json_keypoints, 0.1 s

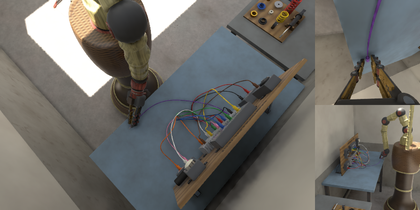R 421 -180 26, 47 -58 -66, 88 33 34, 24. Base. Camera 679 -134 1046, -25 12 -96, 55 83 -4
{"arm": {"points": [364.5, -109.8, 104.9, 401.7, -187.2, 18.2, 440.2, -172.7, 32.9]}, "base": [0.0, 0.0, 0.000]}

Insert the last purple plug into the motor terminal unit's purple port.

{"arm": {"points": [366.2, -110.0, 100.9, 414.0, -183.1, 17.9, 431.9, -176.3, 24.8]}, "base": [0.1, 0.0, 0.000]}
